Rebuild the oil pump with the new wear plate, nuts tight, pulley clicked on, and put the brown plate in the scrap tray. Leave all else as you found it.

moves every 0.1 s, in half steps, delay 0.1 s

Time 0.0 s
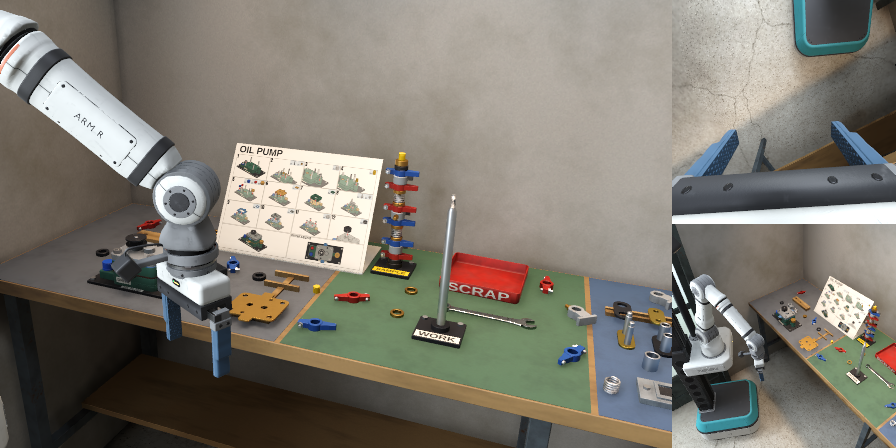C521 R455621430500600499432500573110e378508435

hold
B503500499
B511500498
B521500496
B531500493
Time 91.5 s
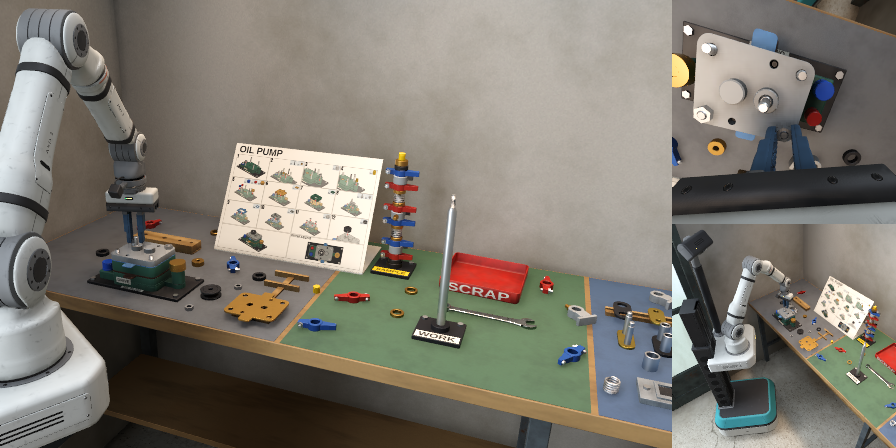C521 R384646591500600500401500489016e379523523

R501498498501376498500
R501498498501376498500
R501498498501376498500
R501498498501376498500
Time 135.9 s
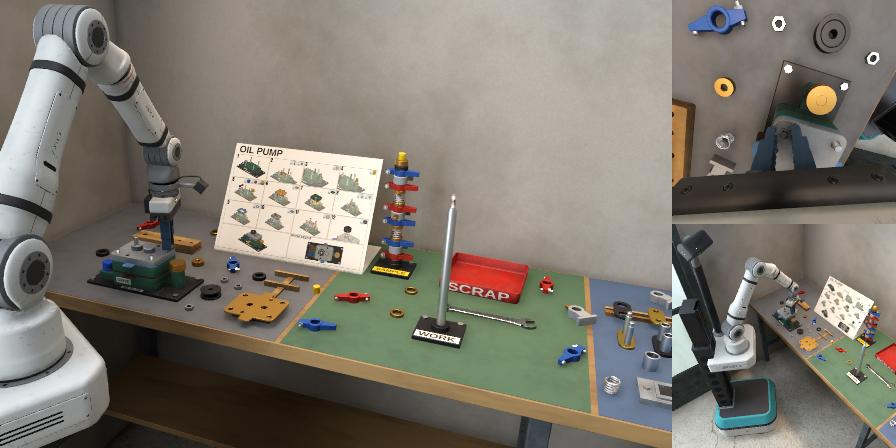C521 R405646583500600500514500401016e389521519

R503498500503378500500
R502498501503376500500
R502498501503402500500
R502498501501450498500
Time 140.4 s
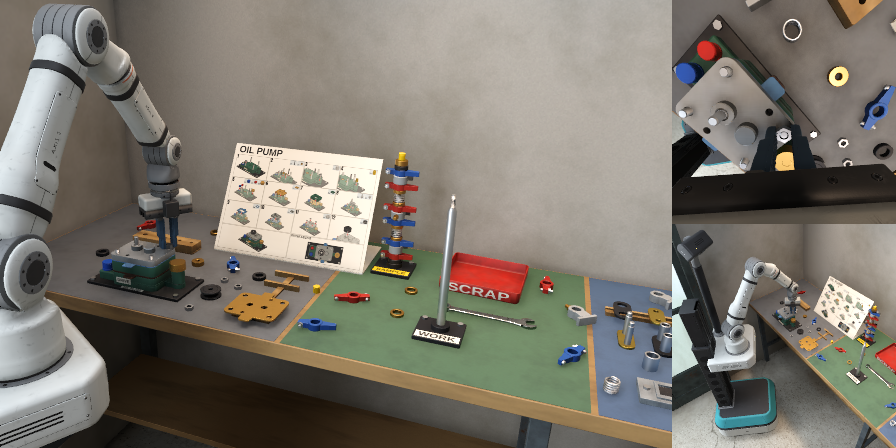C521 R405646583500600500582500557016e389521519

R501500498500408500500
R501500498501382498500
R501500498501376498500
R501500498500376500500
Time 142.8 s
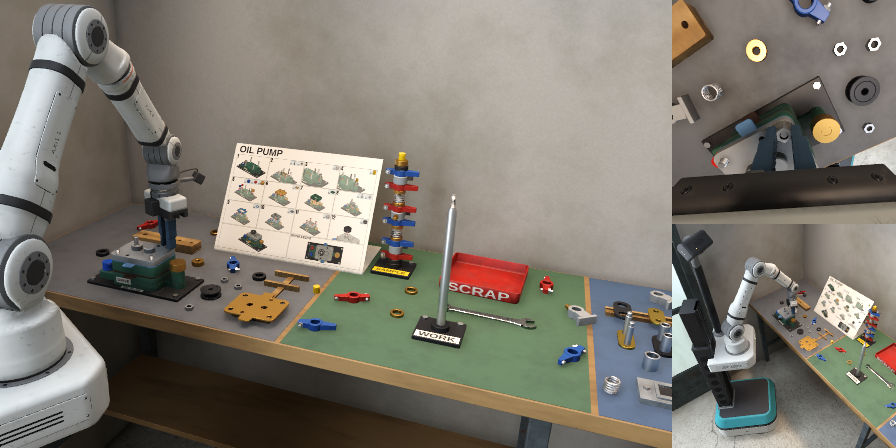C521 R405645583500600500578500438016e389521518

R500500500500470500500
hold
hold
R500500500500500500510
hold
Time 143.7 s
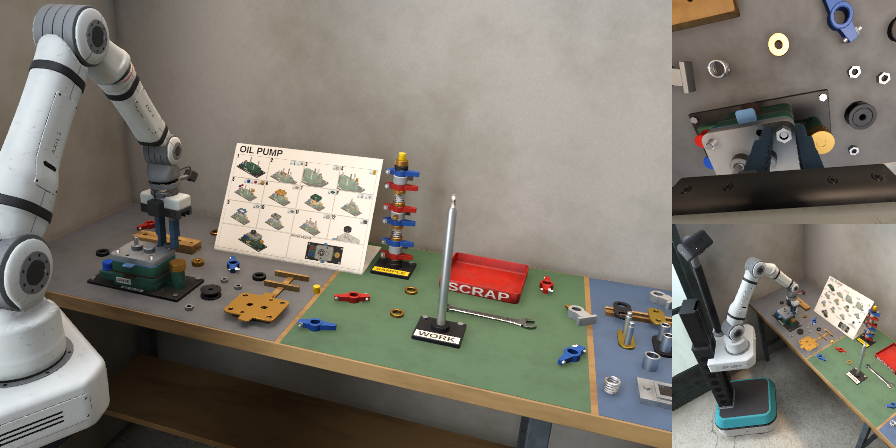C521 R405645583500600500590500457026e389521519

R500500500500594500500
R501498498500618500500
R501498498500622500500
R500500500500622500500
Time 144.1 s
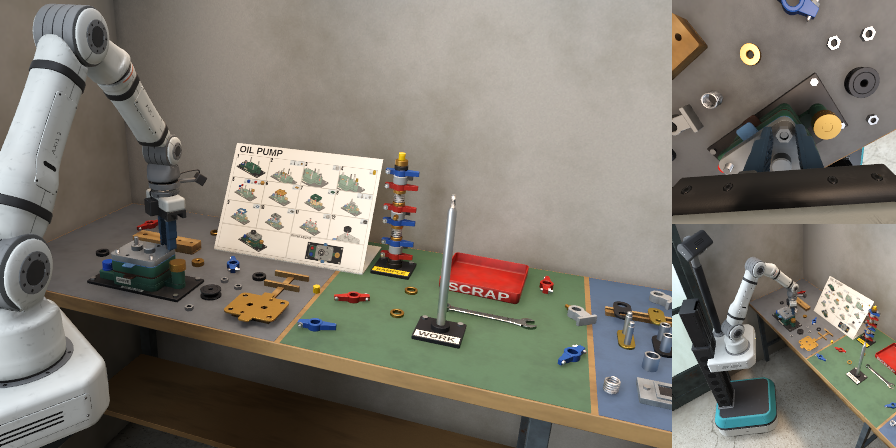C521 R406645583500600500555500416026e389521518

R500500500500622500500
R500500500499622502500
R500500500499622502500
R500500500500622500500
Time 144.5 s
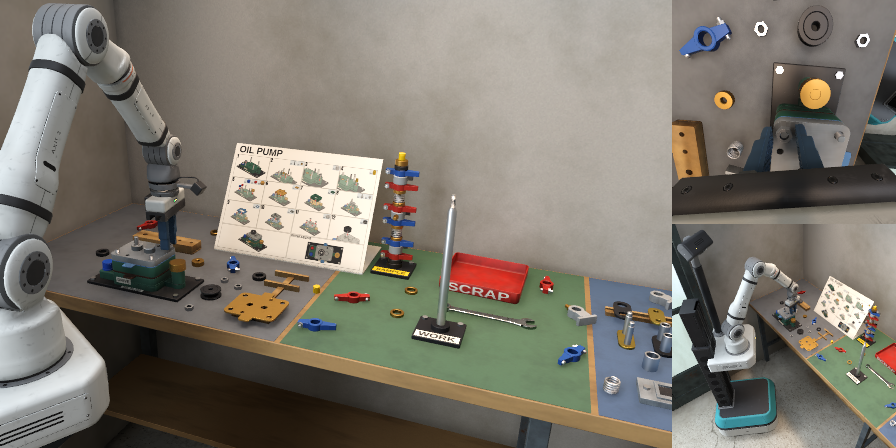C521 R406645583500600500471500404026e389521518

R498500499498622499500
R498498499499624502500
R500500500499624502500
R502500501500622500500
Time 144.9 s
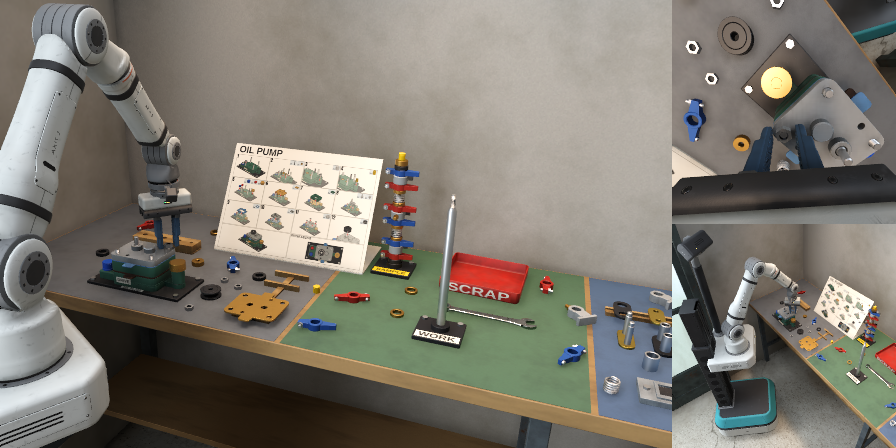C521 R405645583500600500408500461026e389521518

R500500500500622500500
R498500499500622500500
R500500500499622502500
R500500500499622502500
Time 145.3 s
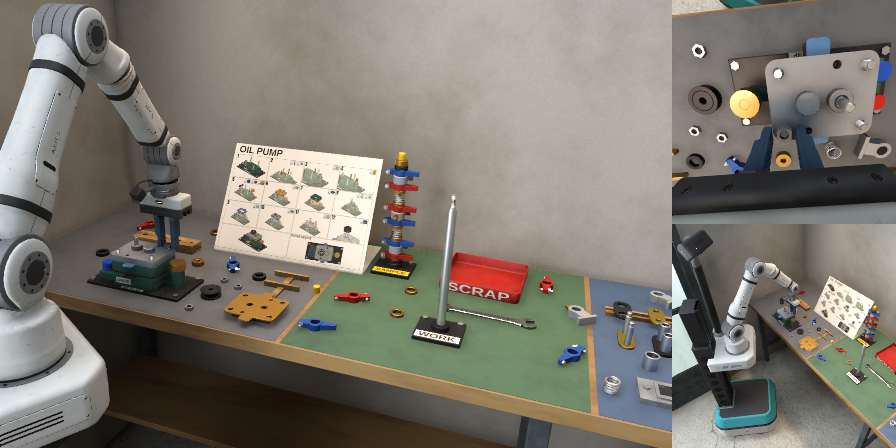C521 R406645583500600500411500545026e389521518

R500498500499624502500
R500498500500624500500
R500500500500622500500
R500500500500622500500
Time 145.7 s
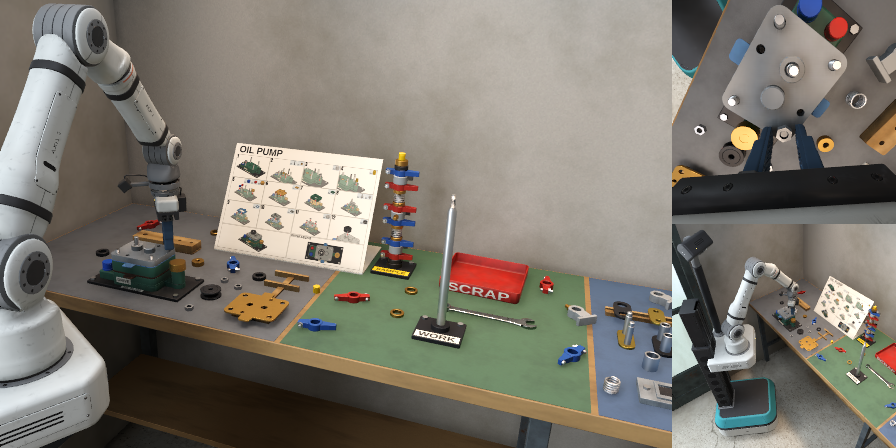C521 R406645583500600500478500597026e389521518

R500500500500622500500
R500500500500622500500
R498500499499614502500
R498500499499574502500
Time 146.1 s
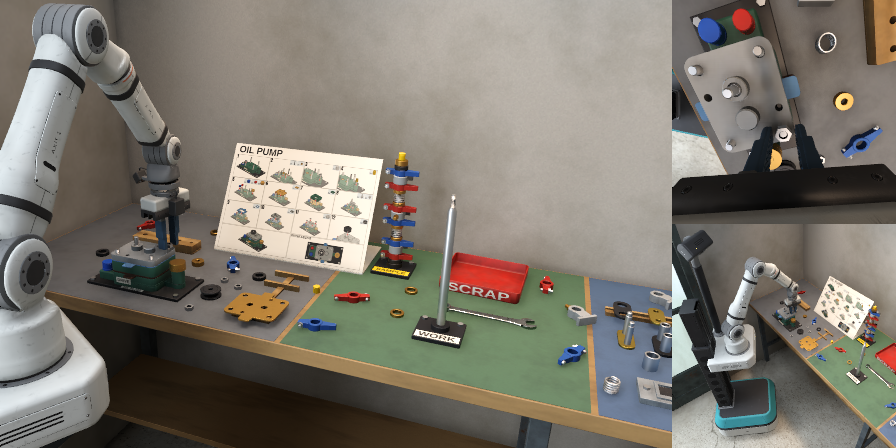C521 R406645583500600500560500580026e389521518

R500498500500530500500
hold
hold
R500500500500500500474
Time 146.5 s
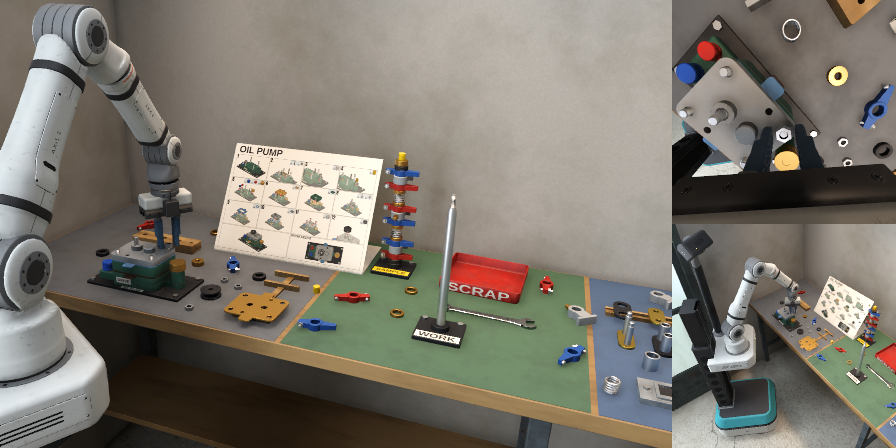C521 R405645583500600500583500556026e389521518

hold
hold
hold
hold
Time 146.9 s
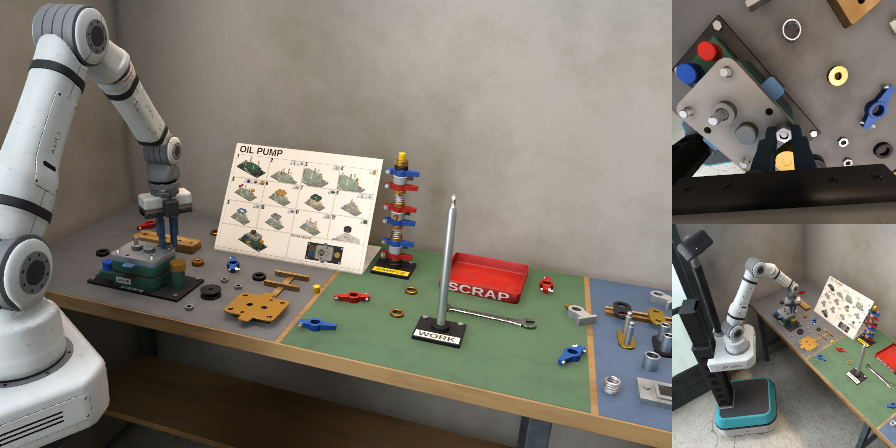C521 R405645583500600500583500556016e389521518

hold
R500500500500492500500
R500500500500450500500
R500500500500406500500
R500500500501384498500
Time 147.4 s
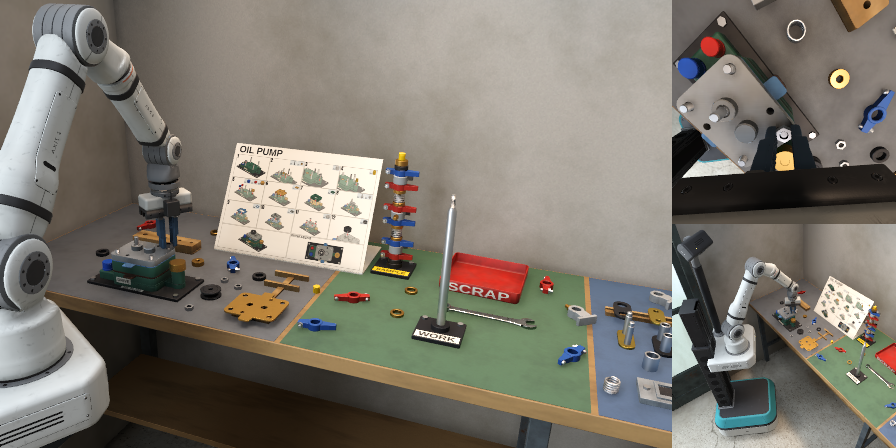C521 R405645583500600500575500566016e389521518

R500500500501378498500
R500500500500378500500
R500500500500378500500
R500500500502378501500
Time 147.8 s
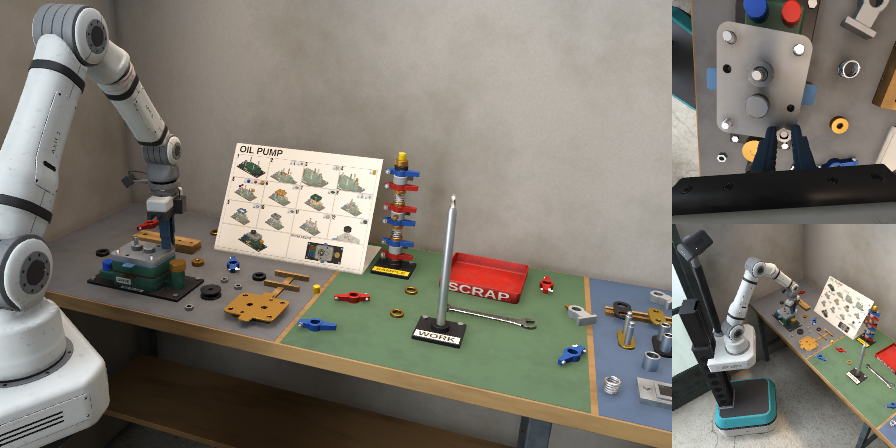C521 R405645583500600500500500600016e389521518

R500500500502376501500
R500500500501376498500
R500500500501378498500
R500500500502378501500
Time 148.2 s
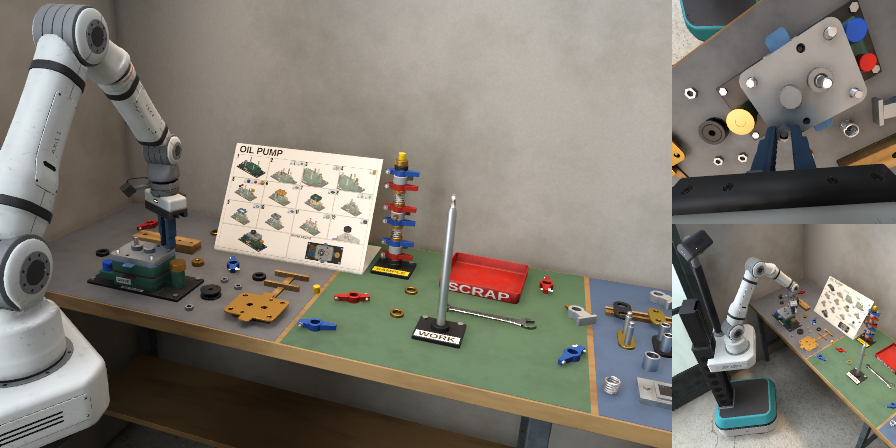C521 R405645583500600500423500564016e389521518

R500500500502378501500
R500500500501378498500
R500500500501378498500
R500500500500376500500
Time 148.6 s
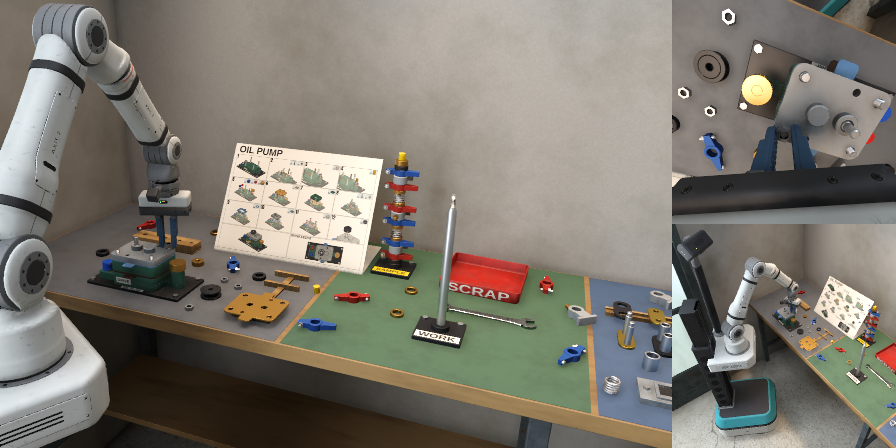C521 R405645583500600500402500482016e389521518

R500500500500376500500
R500500500503378500500
R500500500503378500500
R500500500500378500500
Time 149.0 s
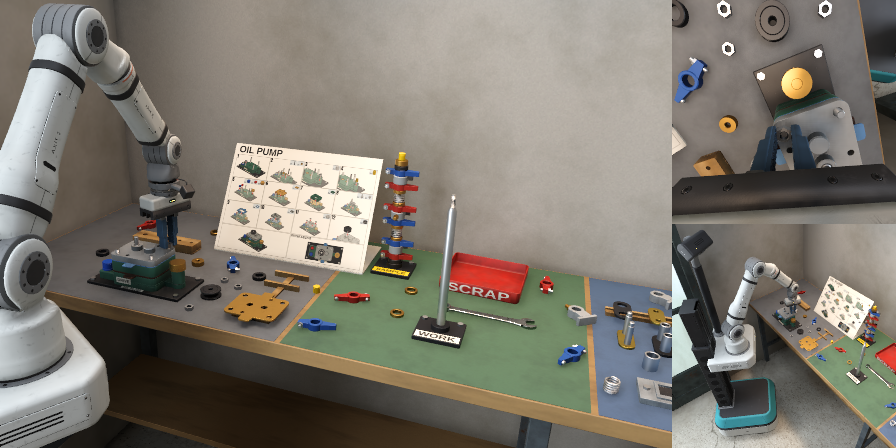C521 R405645583500600500450500413016e389521518

R500500500500378500500
R500500500503378500500
R500500500501376498500
R500500500501376498500
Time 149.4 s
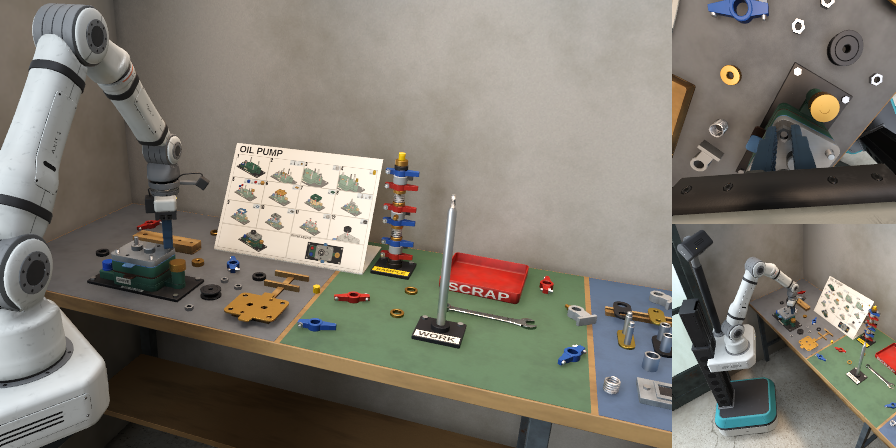C521 R405645583500600500534500406016e389521518

R500500500500386500500
R500500500500426500500
R500500500502470501500
hold
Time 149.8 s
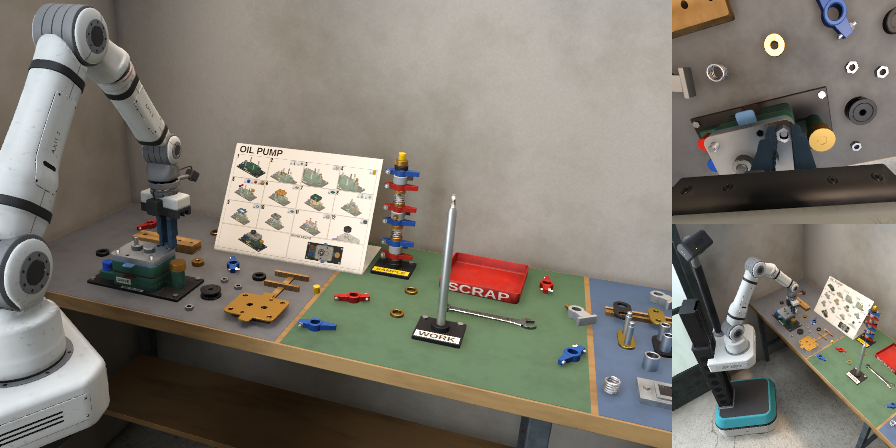C521 R405645583500600500589500454016e389521518

hold
R500500500500500500510
hold
hold
hold
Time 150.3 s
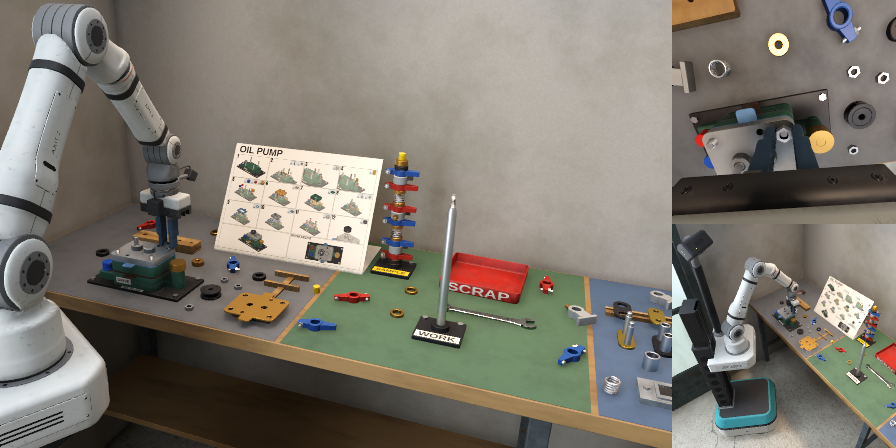C521 R405645583500600500590500457024e389521518

R500500500500508500500
R500500500500548500500
R500500500500594500500
R500498500500618500500
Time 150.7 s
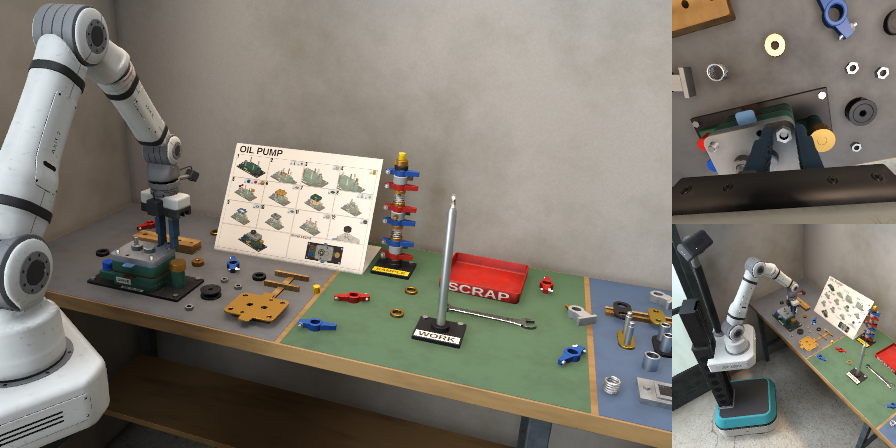C521 R405645583500600500584500445026e389521518

R500498500500622500500
R500500500500622500500
R500500500499622502500
R500500500499622502500
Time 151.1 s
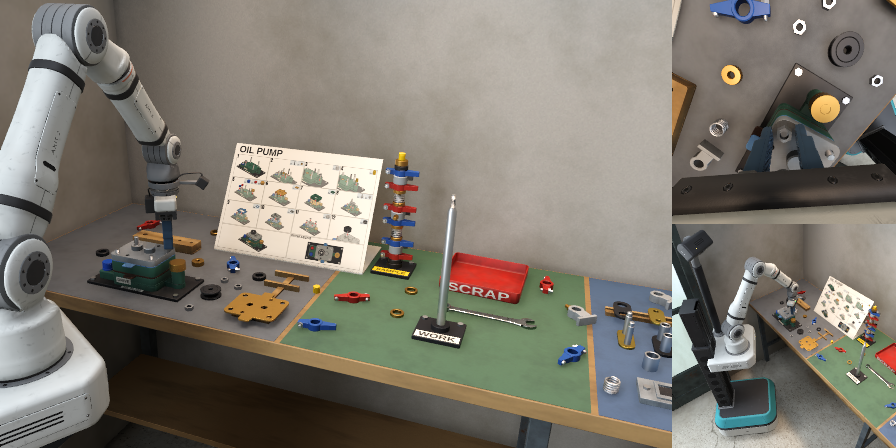C521 R406645583500600500514500401026e389521518

R501500498500622500500
R501500498500622500500
R498500499500622500500
R500500500499624502500
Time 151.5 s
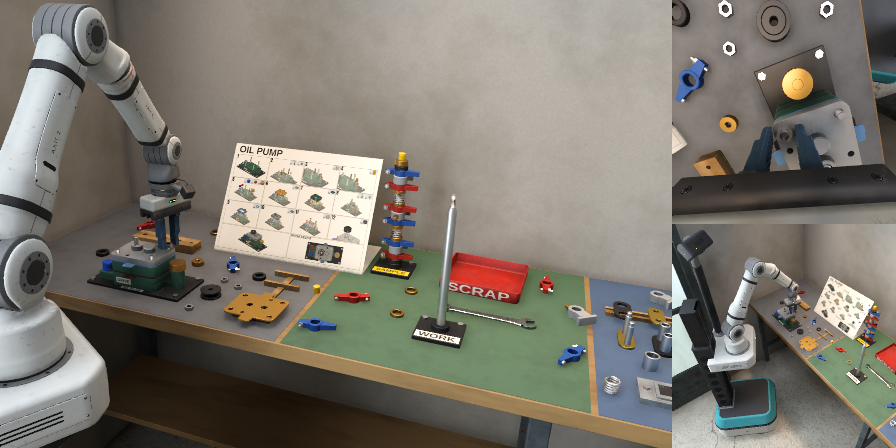C521 R406645583500600500434500425026e389521518

R500500500499624502500
R500498500499622502500
R500498500500622500500
R500500500500622500500
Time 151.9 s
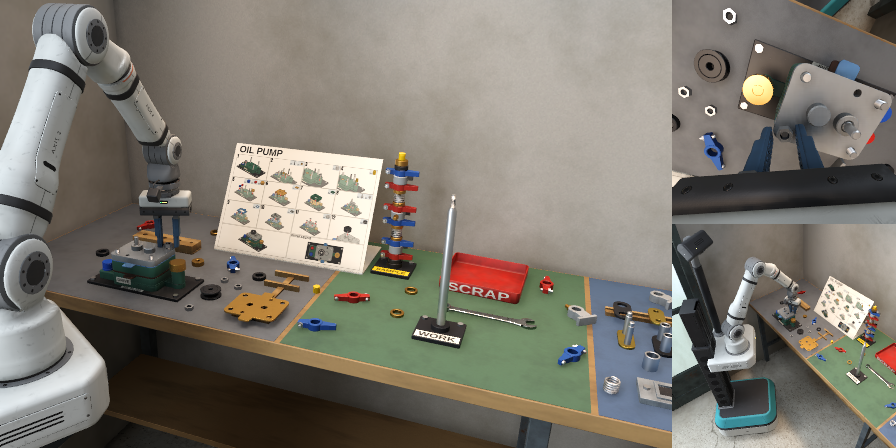C521 R406645583500600500400500503026e389521518

R500500500499622502500
R500500500499622502500
R500500500499622502500
R498500499500622500500
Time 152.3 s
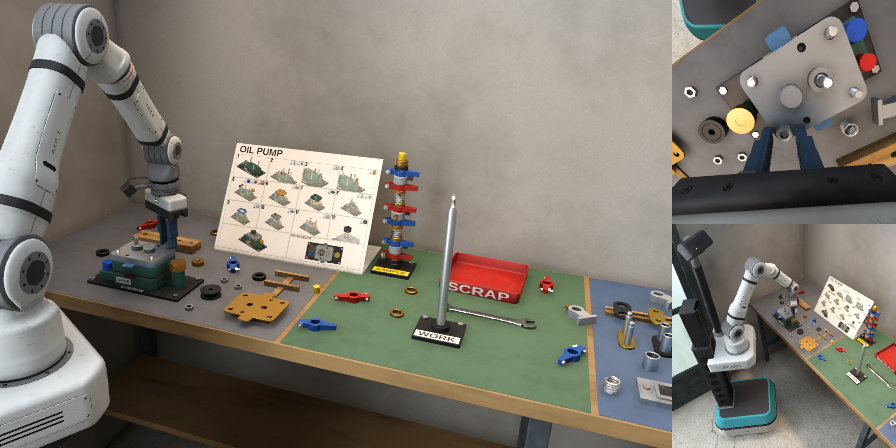C521 R406645583500600500438500579026e389521518

R500500500500624500500
R500498500500624500500
R500500500499622502500
R500500500499622502500
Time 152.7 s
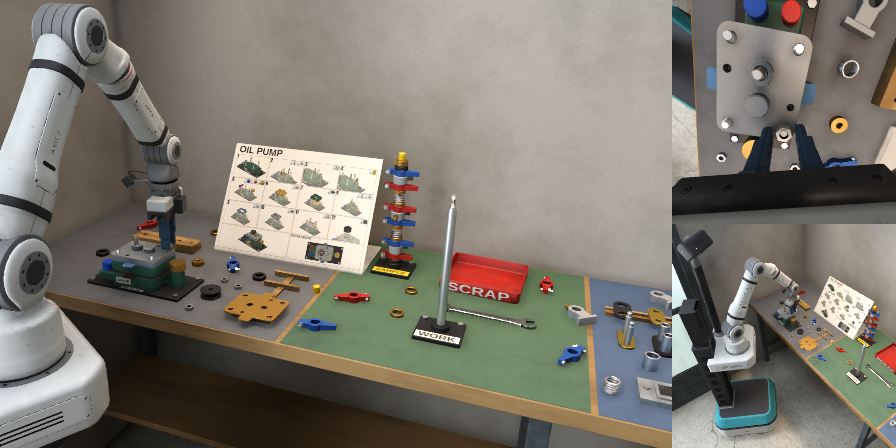C521 R406645583500600500521500598026e389521518

R500500500500614500500
R500498500500574500500
R498498499500530500500
R500500500
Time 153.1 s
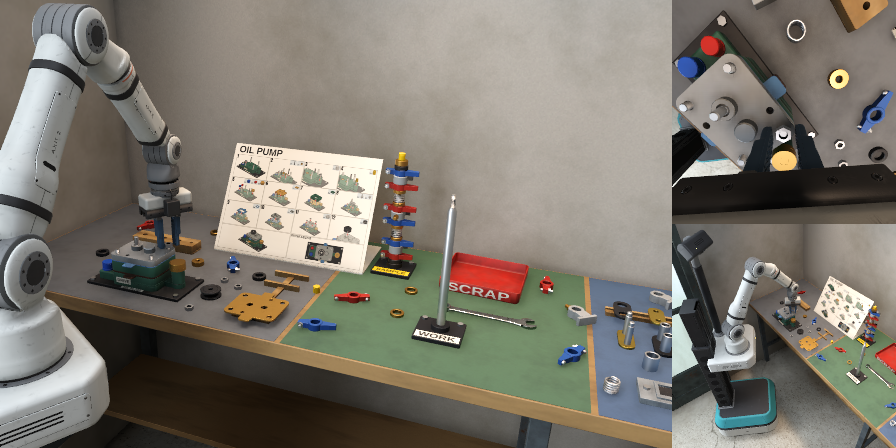C521 R406645583500600500581500558026e389521518

hold
R500500500500498500474
hold
R500500500500500500500
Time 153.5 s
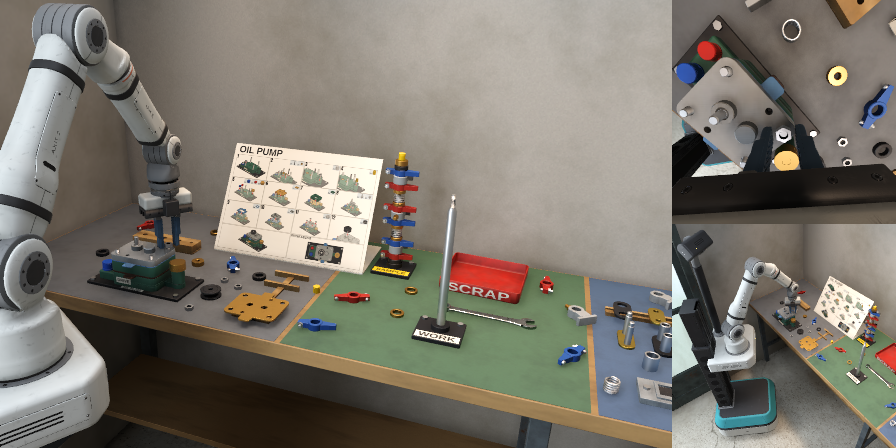C521 R406645583500600500583500556025e389521518

hold
R500500500500494500500
R500500500500454500500
R500500500500412500500
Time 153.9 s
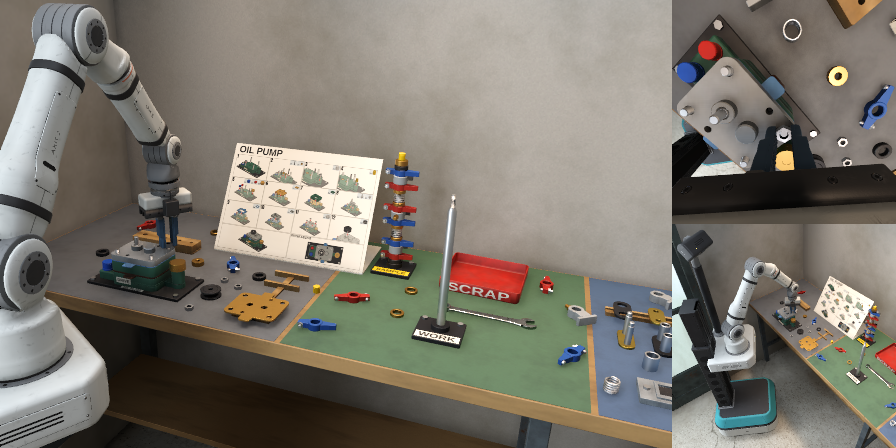C521 R405645583500600500582500557016e389521518

R500500500500390500500
R500500500500388500500
R500500500501386498500
R500500500501386498500
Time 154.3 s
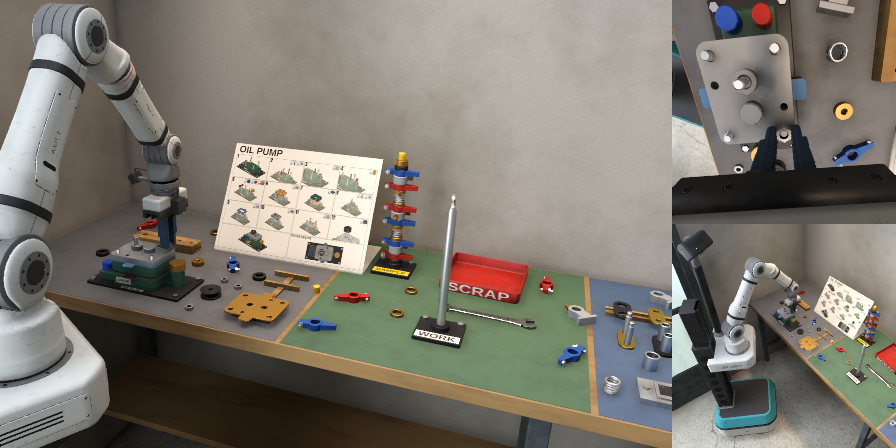C521 R405645583500600500526500597016e389521518

R500500500500386500500
R500500500500386500500
R500500500500384500500
R500500500500384500500
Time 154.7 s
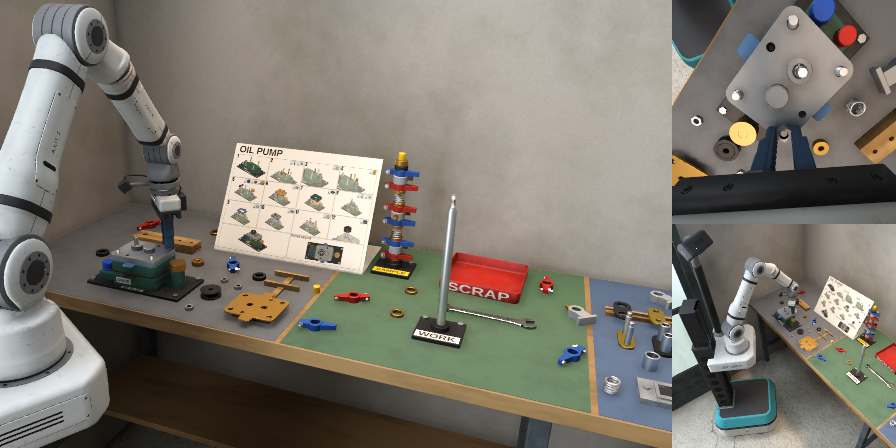C521 R405645583500600500448500585016e389521518

R500500500502386501500
R500500500502386501500
R500500500500386500500
R501500498501386498500
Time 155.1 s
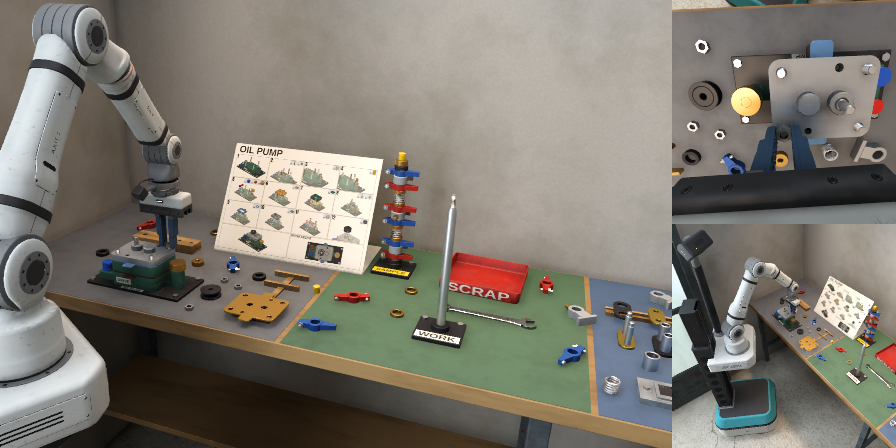C521 R405645583500600500402500520016e389521518

R501500498503386500500
R501500498500386500500
R501500498500384500500
R501500498501384498500
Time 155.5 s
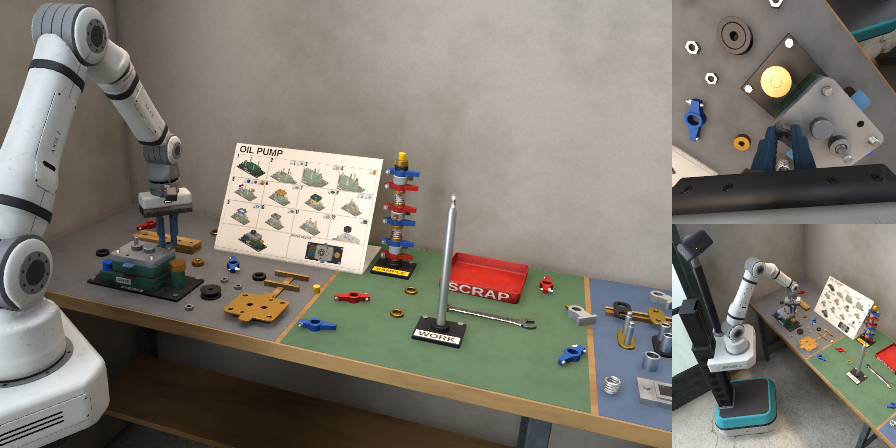C521 R405645583500600500418500443016e389521518

R501500498501386498500
R501500498501386498500
R501500498501386498500
R501500498501384498500
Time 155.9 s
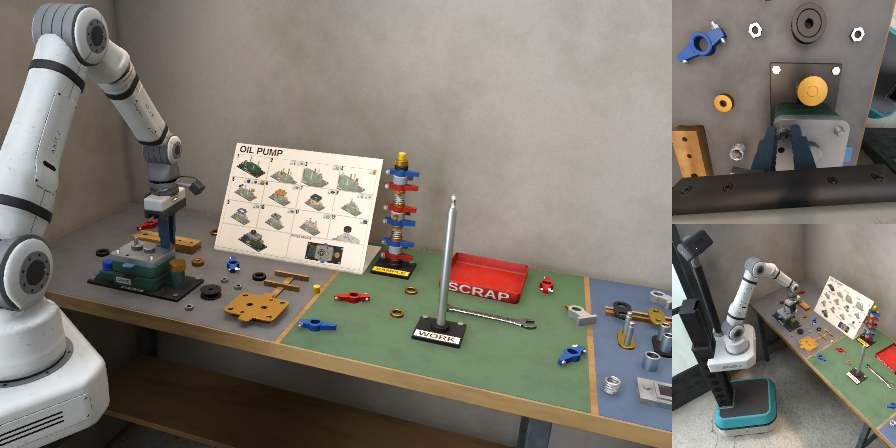C521 R405645583500600500486500401016e389521518

R500500500501384498500
R500498500502392501500
R500496500500432500500
R502494501500474500500
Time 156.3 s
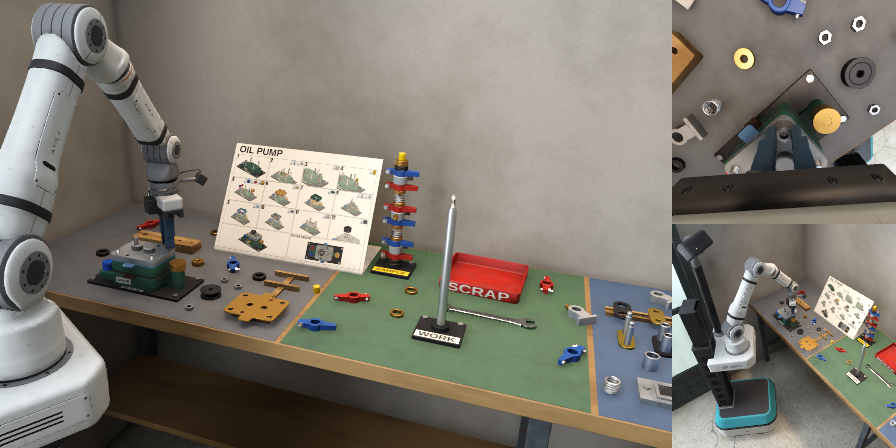C521 R405645583500600500561500421016e389521518

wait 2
R500500500500500500500
hold
R498496499
R500484497
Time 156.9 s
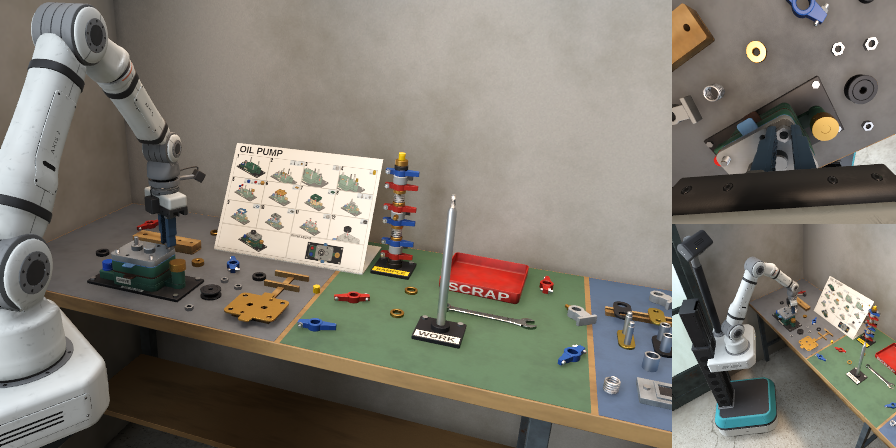C521 R406644583500600500570500429016e389521518

R501470498
R508470503500510500500
R516480509500522500500
R530506516500542500500
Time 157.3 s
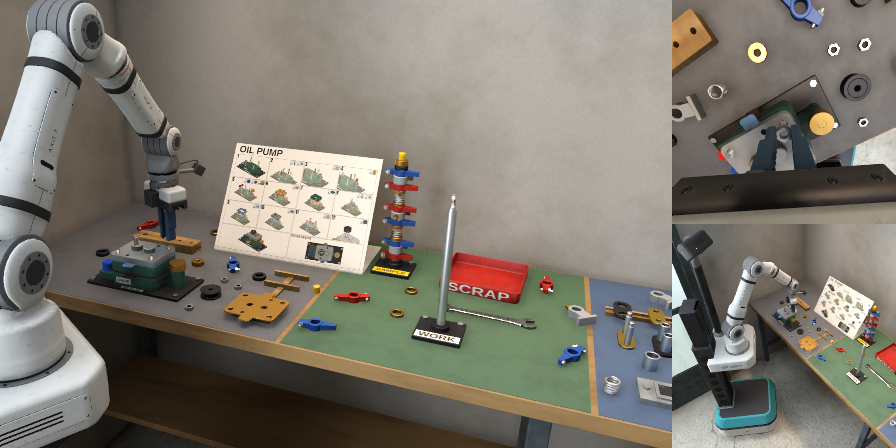C521 R406640583500600500568500427016e388519515

R546530522500564500500
R563550529500586500500
R571558535500600500500
R572556533500600500500
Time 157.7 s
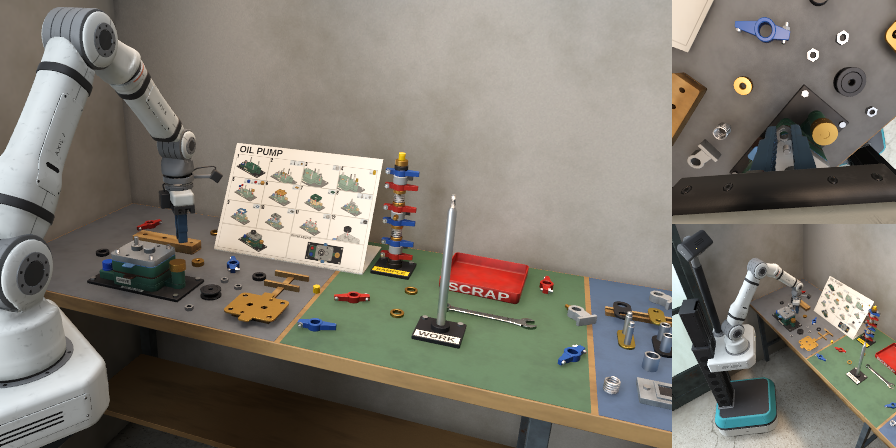C521 R415644588500600500532500405016e393524521

R564554530500590500500
R546552522500566500500
R527552514501540498500
R513550506501518498500
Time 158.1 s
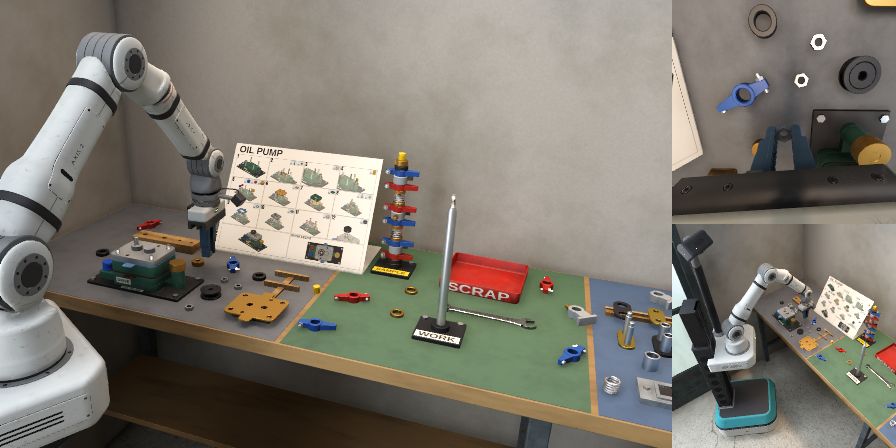C521 R428656594499600500470500404016e402534530

R506548502
R502540501
R498530499
R498516499
